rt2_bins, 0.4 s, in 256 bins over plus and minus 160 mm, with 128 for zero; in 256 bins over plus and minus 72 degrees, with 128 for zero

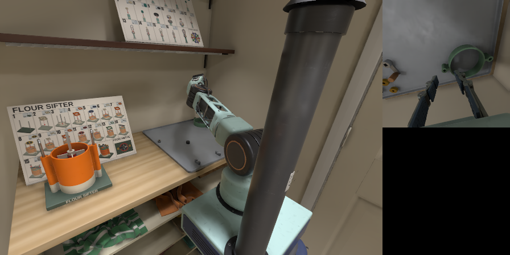R 629 -450 75, -2 -37 -93, 100 -1 -2, 50. Base. Camera -167 374 499, 70 -59 -40, -63 -78 6

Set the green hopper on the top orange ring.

0 129 128 127 128 128 128 162 128 128 128
